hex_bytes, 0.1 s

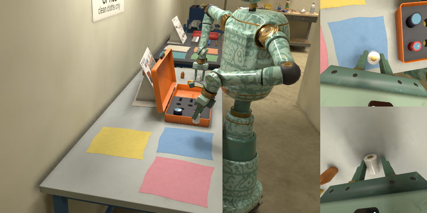R 333 710 2180, 0 100 -3, 96 0 -29, 43. L 202 600 1283, -29 94 18, 51 -1 86, 33. Base. Camera 726, 2 40 92, 100 -5 0

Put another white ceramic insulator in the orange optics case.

80C8087FA8137168019BC800800800800800800FEE800800800
